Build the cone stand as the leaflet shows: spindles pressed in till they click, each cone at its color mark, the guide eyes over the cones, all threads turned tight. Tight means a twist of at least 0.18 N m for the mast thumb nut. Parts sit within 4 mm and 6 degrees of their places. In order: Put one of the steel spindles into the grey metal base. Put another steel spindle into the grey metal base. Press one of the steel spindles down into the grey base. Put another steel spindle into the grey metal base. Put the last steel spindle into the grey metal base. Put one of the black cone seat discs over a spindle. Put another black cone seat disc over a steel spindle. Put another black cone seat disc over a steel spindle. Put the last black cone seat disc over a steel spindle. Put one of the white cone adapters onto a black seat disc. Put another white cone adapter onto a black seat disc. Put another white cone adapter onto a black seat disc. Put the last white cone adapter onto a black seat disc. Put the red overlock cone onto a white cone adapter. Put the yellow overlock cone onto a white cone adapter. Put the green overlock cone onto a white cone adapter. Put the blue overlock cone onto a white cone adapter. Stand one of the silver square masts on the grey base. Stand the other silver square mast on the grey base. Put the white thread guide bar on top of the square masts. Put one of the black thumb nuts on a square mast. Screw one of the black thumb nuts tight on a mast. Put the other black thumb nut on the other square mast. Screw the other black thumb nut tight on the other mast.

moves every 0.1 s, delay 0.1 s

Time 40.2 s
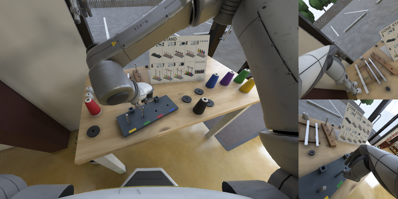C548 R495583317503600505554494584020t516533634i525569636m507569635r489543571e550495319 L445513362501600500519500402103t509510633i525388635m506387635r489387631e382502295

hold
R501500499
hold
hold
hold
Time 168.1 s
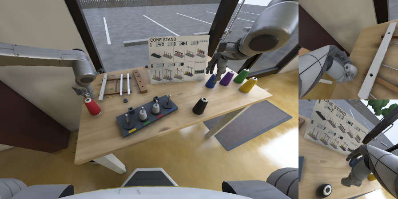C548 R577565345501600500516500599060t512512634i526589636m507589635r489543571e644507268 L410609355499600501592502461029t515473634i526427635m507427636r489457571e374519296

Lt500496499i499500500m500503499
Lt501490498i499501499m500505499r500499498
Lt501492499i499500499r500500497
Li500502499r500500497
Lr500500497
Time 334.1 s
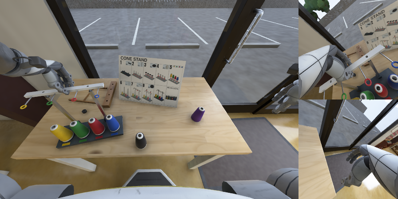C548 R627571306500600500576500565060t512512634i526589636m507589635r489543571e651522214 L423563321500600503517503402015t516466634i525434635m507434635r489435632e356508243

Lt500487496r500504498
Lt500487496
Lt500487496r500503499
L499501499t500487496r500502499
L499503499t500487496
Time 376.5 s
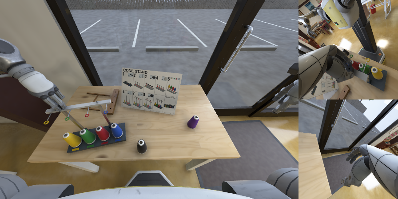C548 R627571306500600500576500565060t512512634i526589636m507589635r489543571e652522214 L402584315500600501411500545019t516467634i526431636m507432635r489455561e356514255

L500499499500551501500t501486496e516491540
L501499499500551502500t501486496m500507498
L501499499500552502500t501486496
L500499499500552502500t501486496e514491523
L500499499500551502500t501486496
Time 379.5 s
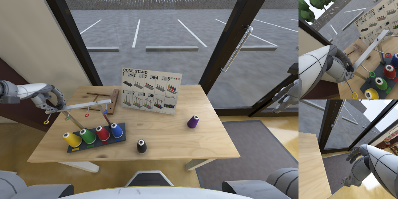C548 R627571306500600500576500565060t512512634i526589636m507589635r489543571e652522214 L402584315500600500491500400020t515468634i526431636m507432636r489453560e353524218

L500500499500458501500t500500499i500499500m500499500
L500499500500451501500t500502500i500497500m500497500
L501499501500449501500t499504500i500495500m500496500
L501499500499448501500i500497500e514468575
L500499499499448501500t500502500r500502504
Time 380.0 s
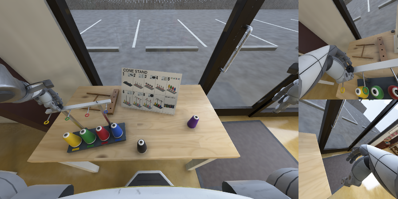C548 R627571306500600500576500565060t512512634i526589636m507589635r489543571e652522215 L402584315501600500556499417025t515470634i526428636m507429636r489453560e353514240

L499498499499448502500r500503507
L500499498499448502500r500503507e523486557
L500500499499449501500r500501506
L500499499498449501500r500500504
L500500499498448500500e511501527
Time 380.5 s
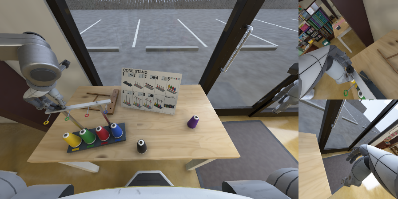C548 R627571306500600500576500565060t512512634i526589636m507589635r489543571e651522214 L402584315501600501600499500030t515473634i526426636m507426636r489457568e363505269

L499500499499448500500
L499500499499448500500r500500501
L500500498500449499500
L499500498500449499500e495507496
L499500499500448499500
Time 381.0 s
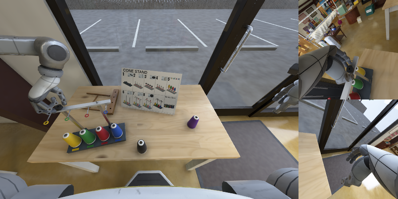C548 R627571306500600500576500565060t512512634i526589636m507589635r489543571e651522213 L402584315499600500548500588030t515473634i526426636m507426636r489456571e365508277

L499500499500448499500
L499500499500449499500
L499500499500449499500e487506473
L499500499501448499500
L500499499501448499500
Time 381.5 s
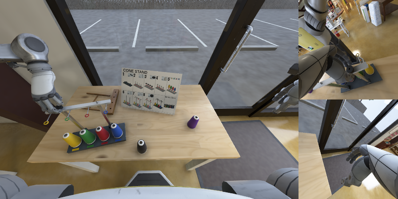C548 R627571306500600500576500565060t512512634i526589636m507589635r489543571e651522214 L402584315499600499455500589030t515473634i526426636m507426636r489456571e360512267

L500499498501448499500
L499499499501448499500
L499499499501448498500
L500499499502448499500
L500499499502448499500
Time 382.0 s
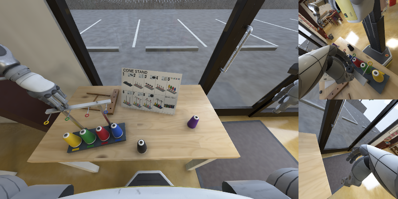C548 R627571306500600500576500565060t512512634i526589636m507589635r489543571e652522214 L402584315499600499401499513030t515473634i526426636m507426636r489456571e353517244

L500498499502448499500e499512451
L500498499501450499500
L501498499502459499500
L500499499502471499500
L500499499501485500500
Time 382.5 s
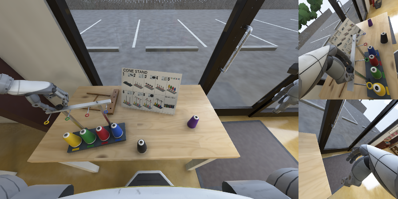C548 R627571306500600500576500565060t512512634i526589636m507589635r489543571e652522215 L402584316500600499429499430030t515473634i526426636m507426636r489456571e353521222

L500499499501495500500
hold
L500499499
Lt500499500i500503499m500503499
Lt501495500i500506499m500506499
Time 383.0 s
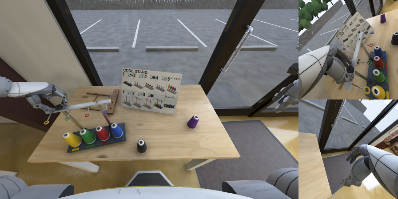C548 R627571306500600500576500565060t512512634i526589636m507589635r489543571e652522214 L402584315500600500439500420030t515473634i526426636m507426636r489456571e353521219

Li500506500
Lt501496500m500505500
L500500499500501500500t500501500i499504500m499500500
L500500499499502500500t500496499i499501499m499501499
L500500499500502500500t501489497i499503498m500503498r500500497
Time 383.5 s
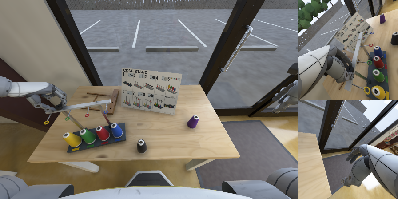C548 R627571306500600500576500565060t512512634i526589636m507589635r489543571e652522214 L402584316500600500439500421022t515471634i526432636m507432635r489456571e353521219

L500500499500504500500t501486496i499504498m500505498
L500499499500506500500t501491498i499504499m500504499r500500497
L500499499500510500500t500492498r500500497
L501499499500516500500t500492498i500505499r500500497
L501500499500530500500t500491498m500505499r500500497
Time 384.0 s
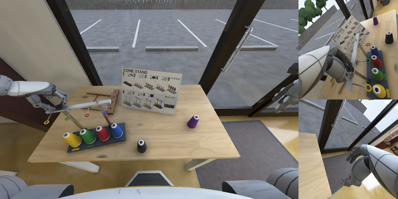C548 R627571306500600500576500565060t512512634i526589636m507589635r489543571e652522214 L402584315500600500429500430020t516468634i525431635m507432635r489456567e353521221

L500500499500545500500t500489497i499506498m500505498r500499497
L500500500500553500500t500488497m500506498r500499497
L500500500499554500500t500488497r500499497
L500499499499554501500t500488497m500505498r500499497e506488555
L501499499500554501500t500488497
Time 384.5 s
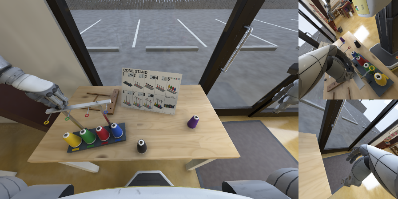C548 R627571306500600500576500565060t512512634i526589636m507589635r489543571e652522214 L402584315500600500401500510019t516468634i525432635m507433635r489455562e353518240

L501499499499554501500t500488497r500499499
L501500498499554501500t500488497e516489551
L501499499499554501500t500488497
L500499499499554502500t500488497
L500499499499554502500t500488497i500506499
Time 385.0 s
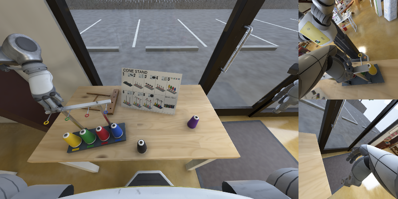C548 R627571306500600500576500565060t512512634i526589636m507589635r489543571e652522214 L402584315501600501456500590019t516468634i525432635m507433635r489454561e359512265

L500499499500555501500t500488497e515491527
L500499499500555501500t500488497
L500499498500554502500t500488497
L500499498500554502500t500488497e508491508
L499499499500554501500t500488497
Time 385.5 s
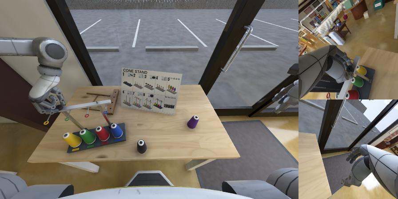C548 R627571306500600500576500565060t512512634i526589636m507589635r489543571e651522214 L402585315501600500554500584019t516468634i526432635m507433635r489454561e365508277

L499499500501554501500t500488497
L500499499501553501500t500488497e495494485
L500499499501542501500t500488497
L499499499501529501500t500488497
L499499500501516500500t500488496
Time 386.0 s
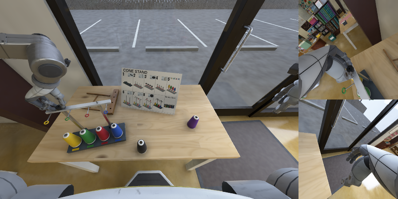C548 R627571306500600500576500565060t512512634i526589636m507589635r489543571e651522214 L402584315500600499599500515019t516468634i526432635m507433635r489454561e364505272

Lt500488496
Lt500488496
Lt500488497
Lt500490497i499505498m500504498
L500499498500497500500t500496499i500502499m500502499
L500499498500494500500t500501500i500499500m500499500
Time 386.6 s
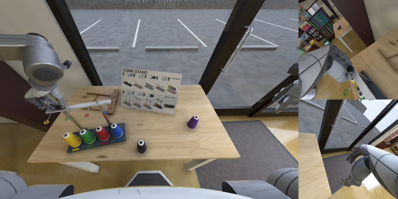C548 R627571306500600500576500565060t512512634i526589636m507589635r489543571e651522214 L402584315500600500600500501019t516468634i526432635m507433635r489454561e363505269

L500500499500490500500
L500500500500484500500i500499500m500499500
L500500499500470500500t500501500i500499500m500499500e508499516
L499499499500455500500t500502500i500497500m500497500
L499499500500447500500t500503500i500497500m500498500
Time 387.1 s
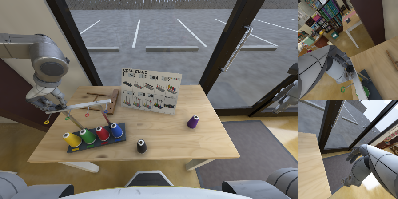C548 R627571306500600500576500565060t512512634i526589636m507589635r489543571e651522214 L402585315500600500595500531023t515470634i526430635m507430635r489454561e365505274

L499500499500446500500t500501500e501506508
L499500499500446499500m500498500r500502505
L499500498500445499500r500503507
L499500498500445500500r500502507
L499500499500446500500t500501500i499500500r500500505e489506482
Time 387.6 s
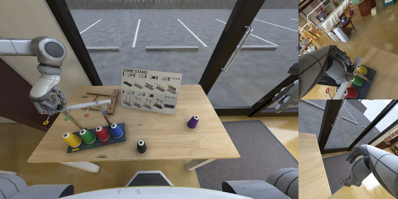C548 R627571306500600500576500565060t512512634i526589636m507589635r489543571e651522213 L402584315500600500534500594028t515472634i526427635m507428635r489455563e365509276

L499500499501446499500r500500504
L499499499501445499500
L499499498501445499500
L499499498501445499500
L499499498501445499500
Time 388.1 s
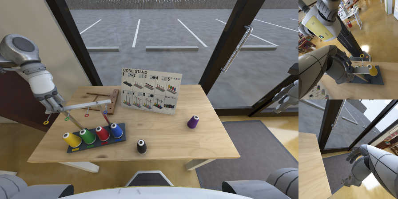C548 R627571306500600500576500565060t512512634i526589636m507589635r489543571e651522214 L402584315499600499430500571029t515472634i525427635m507427635r489457571e357513261

L499499499501445499500
L500499499502445500500
L500499498502447500500
L501499498502457499500
L501499499502470499500e500509473
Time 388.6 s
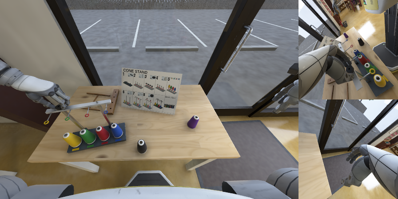C548 R627571306500600500576500565060t512512634i526589636m507589635r489543571e652522214 L402585315498600499401498486029t515473634i525427635m507427635r489457571e352518234

L500499500502485499500
L500499500501495499500
hold
L500499498
Li500501500m500501500
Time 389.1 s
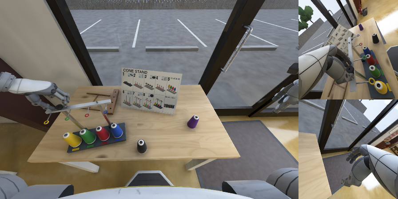C548 R627571306500600499576500565060t512512634i526589636m507589635r489543571e652522214 L402585316500600499413500450029t515473634i525427635m507427635r489457571e352521227

Lt501496500i500504500m500504500
hold
L500499499500501500500i500504500m500505500
Lt500497500i500504500m500505500
Lt500502500i500504500m500499500
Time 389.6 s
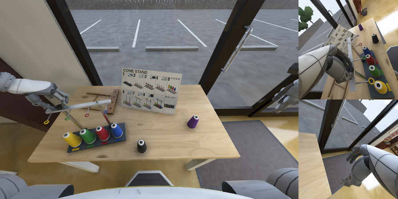C548 R627571306500600500576500565060t512512634i526589636m507589635r489543571e652522214 L402584315500600500413500451023t515470634i525431635m507430635r489457571e352521227

L500499499501501500500i500505500
L500500499501503500500t500495499i500502499m500504499
L500500498500505500500t502482496i499506498m499510497r500499498
L500499499500508500500t502480495m499510497r500500497
L500499499500512500500t502480494i499508497m499510496r500500497
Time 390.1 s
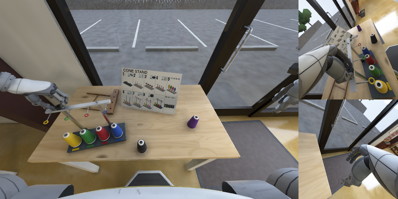C548 R627571306500600500576500565060t512512634i526589636m507589635r489543571e652522214 L402584315500600500411500455020t515469634i526434635m507432635r489457571e352521227

L500499499500517501500t502478493i498510497m500512495r500500497
L501499499500521501500t502477492i498511496m500513494r500500497
L501499499500523500500t502477492r500500497
L500499499500524500500t502474491i498512496m499514494r500500497
L500499499500524500500t503471489i498513495m499516493r500499497
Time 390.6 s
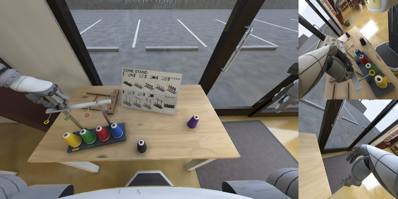C548 R627571306500600500576500565060t512512634i526589636m507589635r489543571e652522214 L402584315500600501401500487018t516468634i525435635m507432635r489456566e352518236

L501499499499524500500t503467486i498515494m499517492r500499497
L500499499499524501500t503468486
L500499499500524501500t503468487r500499498
L501499499500524501500t503468487m500518492e506493526
L501499499500524501500t503468487r500499499
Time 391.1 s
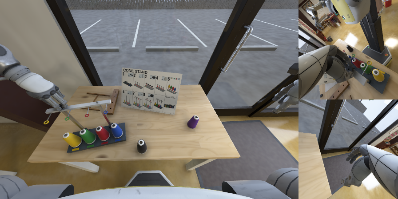C548 R627571306500600500576500565060t512512634i526589636m507589635r489543571e652522214 L402584315500600501405500532017t516467634i526435635m506432635r489455561e354516248

L501499499500524501500t503468487r499499499
L500499499499523501500t503468487
L501499499499523501500t503468487
L501499499500524501500t503468487
L501499499500524501500t503468487
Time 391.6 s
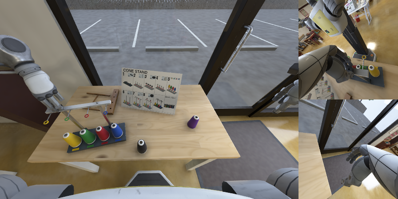C548 R627571306500600500576500565060t512512634i526589636m507589635r489543571e652522214 L402584315500600500425500566017t516467634i527435635m508432635r488454560e357514260

L501499499500524501500t503468487e509493520
L501499499500525501500t503468487
L501499499500525501500t503468487
L501499499500524501500t503468487
L501499499500524500500t503468487
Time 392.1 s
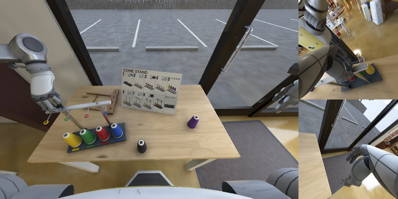C548 R627571306500600500576500565060t512512634i526589636m507589635r489543571e652522214 L402584315500600501462500593017t516467634i527435635m508432635r488454560e361511269

L501499498500525501500t503468487
L501499498500525501500t503468487
L502499499500524501500t503468487
L501499499500524501500t503468487e507494510
L501499499500519501500t504468487
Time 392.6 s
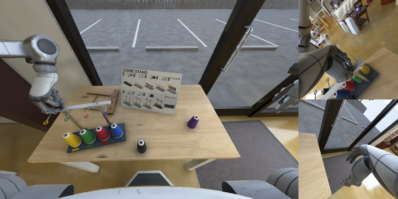C548 R627571306500600500576500565060t512512634i526589636m507589635r489543571e652522214 L402584315500600500510500600017t516467634i527435635m508432635r488454560e364510274

L502499498500513501500t504468486
L502499498501510500500t504468486
L500499499500498500500t504468486
Lt504468487
Lt504468487m498518491
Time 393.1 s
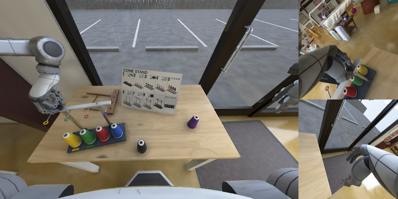C548 R627571306500600500576500565060t512512634i526589636m507589635r489543571e652522214 L402584315500600500527500596017t516467633i526435635m508432635r488454560e365509276

Lt504468487
Lt504468487
Lt502479493i497509497m499512495
L502499499501500500500t500495499i499502499m500503499
Lt500501500i501500500m501500500
L502500499i501500500m501499500
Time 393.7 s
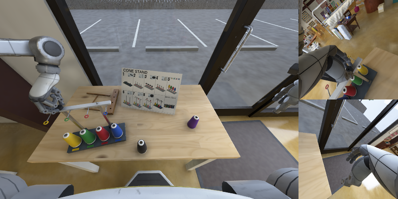C548 R627571306500600500576500565060t512512634i526589636m507589635r489543571e652522214 L402584315500600500525500597018t516467634i526434635m506432635r488454560e365509276

Li500500499
Lt500500499i500499500m500499500
Lt500503500i500497500m500497500
Lt499505500i499494500m500495499r500502504
Li499494500r501501506
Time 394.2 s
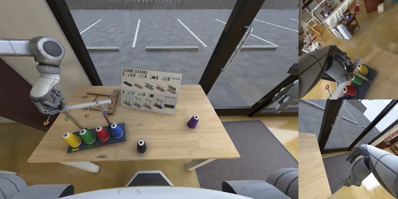C548 R627571306500600500576500565060t512512634i526589636m507589635r489543571e651522214 L402584315500600500525500597024t515470633i527431635m507429636r488454560e365509276

Lt500501500i499496500m500498500r501500507
Li499499500r500501506
Lr500501505
Lr500501503
L499500499t500500501
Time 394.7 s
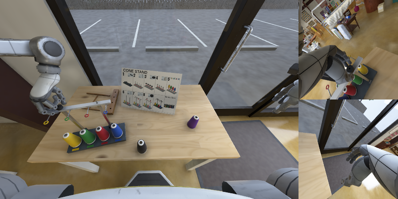C548 R627571306500600500576500565060t512512634i526589636m507589635r489543571e651522214 L402585315500600500525500597031t515473634i526425635m507425635r489456569e365509276

Lr500501501
hold
hold
Lt500501500
Li500499501
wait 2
L499499499
L499490499
L500477498
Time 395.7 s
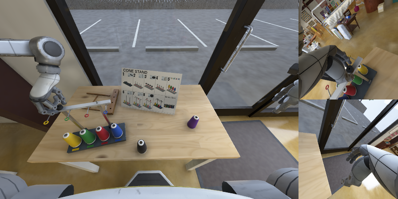C548 R627571306500600500576500565060t512512634i526589636m507589635r489543571e651522214 L402584315500600500525500597033t515474635i525424636m507425635r489457571e365509276

L500469498
L500468498
L500474499
L500481499
L500490499
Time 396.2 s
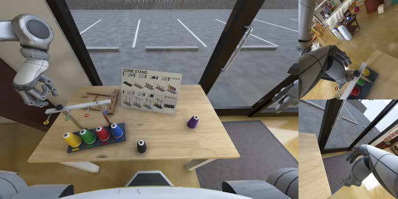C548 R627571306500600500576500565060t512512634i526589636m507589635r489543571e651522214 L402570315500600500525500597033t515474635i525424636m507425635r489457571e364506273

hold
hold
L499499499
B504503494
B513508481
B525515465
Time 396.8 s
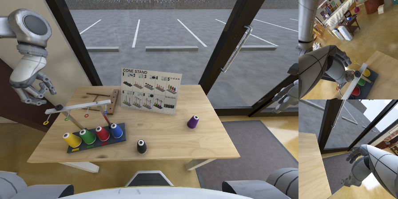C548 R627571306500600500576500565060t512512634i526589636m507589635r489543571e651522214 L402568315500600500525500597033t515474635i525424636m507425635r489457571e364505273

B535521452
B543526441
B548528434
B549529432
B546527436
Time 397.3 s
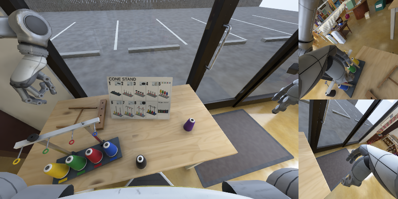C548 R627571306500600500576500565060t512512634i526589636m507589635r489543571e652522214 L402568316500600500525500597033t515474635i525424636m507425635r489457571e365505273

B540524443
B532519455
B521513470
L502498496501500500500 B510506486
hold
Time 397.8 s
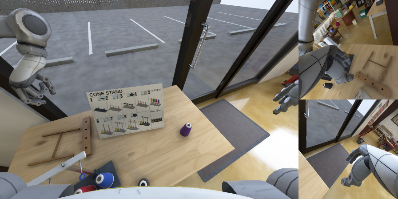C548 R627571305500600499576500565060t512512634i526589636m507589635r489543571e651522211 L402568315500600500525500597033t515474635i525424636m507425635r489457571e365505273

hold
hold
hold
hold
hold
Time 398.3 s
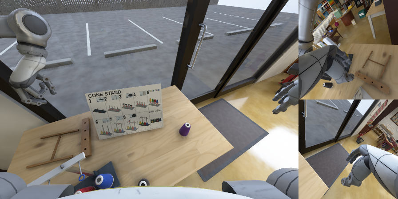C548 R627571306500600500576500565060t512512634i526589636m507589635r489543571e651522214 L402568315500600501525499597033t515474635i525424636m507425635r489457571e364505273

hold
hold
hold
L501502504500492500500m500499500
L502505510500482500500
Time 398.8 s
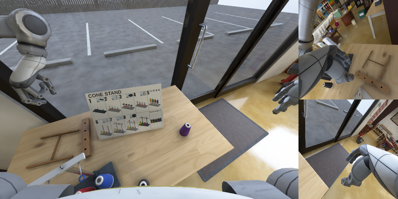C548 R627571306500600500576500565060t512512634i526589636m507589635r489543571e651522214 L402568315500600501525499597033t515474635i525424636m507425635r489457571e365505273

L502507514500474500500
L503508516500470500500
L503508517500468499500
L503508518500467499500e500504504
L504508518501466500500
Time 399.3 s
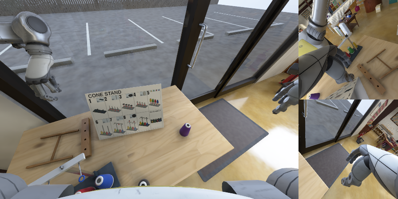C548 R627571306500600500576500565060t512512634i526589636m507589635r489543571e651522214 L404572323500600499478501598033t515474634i525424636m507424635r489457571e365508276

L504508517501466500500
L504508517501467499500
L503508518501467499500
L503508518501466499500
L504508517501466499500
